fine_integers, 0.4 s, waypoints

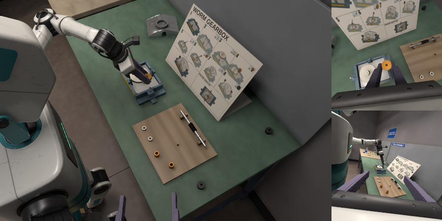R 280 -266 234, 47 87 -12, 88 -45 14, 128. L 493 205 124, 46 -9 -88, -17 -98 1, 35. Base. Camera 250 -445 936, 25 48 -84, 88 -48 -2
27968,-26579,23381,-16284,-11377,-15737,12800,49348,20500,12406,29896,-2577,7496,3472,0,0,0

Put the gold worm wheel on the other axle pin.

27971,-26583,23383,-16295,-11382,-15736,12800,49547,25729,10700,30297,-1006,7536,0,1,0,0
